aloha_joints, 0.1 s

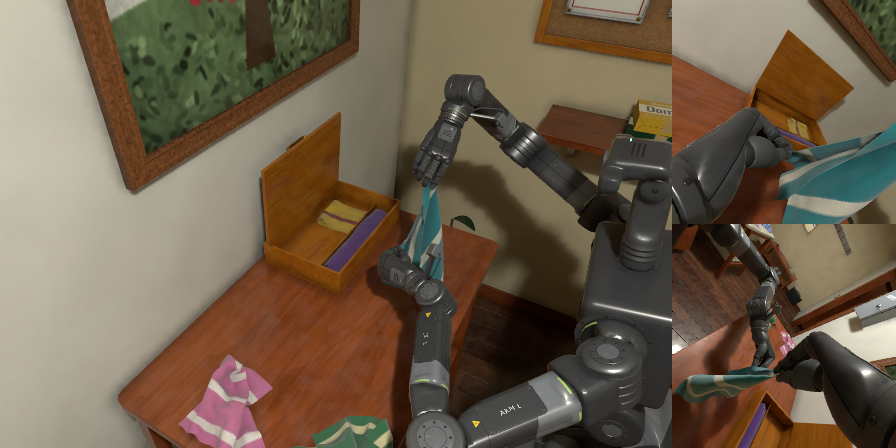R joints 113 29 -57 81 116 -88 -41, 493 -55 349, 23 15 -96, -18 98 11, 0, tips 13 44 125, 23 51 126, 4 51 128, -13 47 122, -27 49 110. L joints 81 48 -75 124 22 -42 140, 531 13 175, 23 -93 -30, -97 -24 1, 0, tips 12 -43 125, 19 -50 125, 4 -48 126, -12 -47 122, -28 -49 109. Torso joints 182. Camera 237 894 982, 37 -69 -62, -88 -47 0
[1.417, 0.845, -1.312, 2.170, 0.383, -0.727, 2.446, 0.00, 0.012, -0.043, 0.125, 0.019, -0.050, 0.125, 0.004, -0.048, 0.126, -0.012, -0.047, 0.122, -0.028, -0.049, 0.109, 1.973, 0.513, -1.003, 1.413, 2.024, -1.530, -0.708, 0.00, 0.013, 0.044, 0.125, 0.023, 0.051, 0.126, 0.004, 0.051, 0.128, -0.013, 0.047, 0.122, -0.027, 0.049, 0.110, 0.182]

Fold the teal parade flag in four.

[1.449, 0.852, -1.326, 2.175, 0.423, -0.744, 2.418, 0.00, 0.018, -0.068, 0.115, 0.020, -0.035, 0.119, 0.005, -0.041, 0.122, -0.012, -0.047, 0.122, -0.027, -0.049, 0.109, 1.978, 0.530, -1.010, 1.440, 2.003, -1.513, -0.653, 0.00, 0.017, 0.069, 0.115, 0.020, 0.037, 0.120, 0.005, 0.040, 0.122, -0.013, 0.047, 0.122, -0.027, 0.049, 0.110, 0.182]
